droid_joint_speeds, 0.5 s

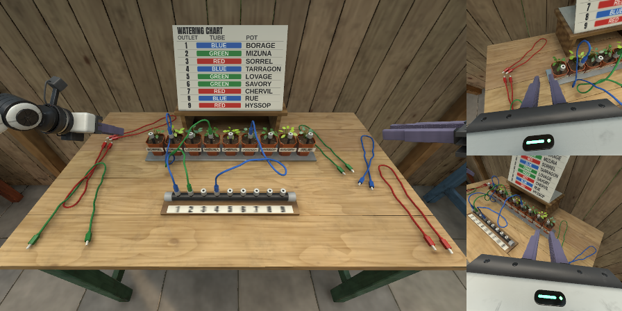R joints 41 98 -45 110 123 -33 -35, 514 -379 286, 70 45 -56, 54 -84 0, 24. L joints 88 65 -99 85 83 -35 18, 656 390 175, 68 -17 -72, -15 -99 9, 24. Torso joints 403. Base. Head 0 45. Camera 151 0 574, 70 0 -71, 0 -100 0

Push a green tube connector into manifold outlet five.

[0.00, 0.00, 0.00, 0.00, 0.00, 0.00, 0.00, 0.81, -0.21, -0.25, -0.12, -0.57, -0.25, -0.11, 0.52, 0.51, -0.001, 0.000, 0.000, 0.000, 0.00, 0.00]
